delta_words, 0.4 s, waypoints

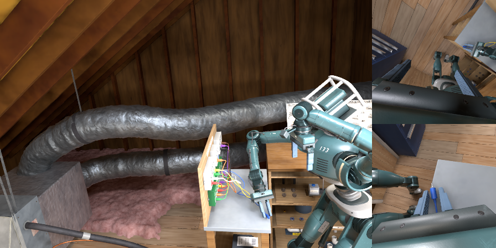R 315 1023 1399, 13 81 -57, -98 0 -22, 25. L 400 590 1133, 0 100 0, -14 0 99, 110. Base. Camera 1038, -4 32 95, 99 11 0

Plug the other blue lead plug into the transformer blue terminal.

R down 2 tipaway 0 close 25 L right 0 B500500500
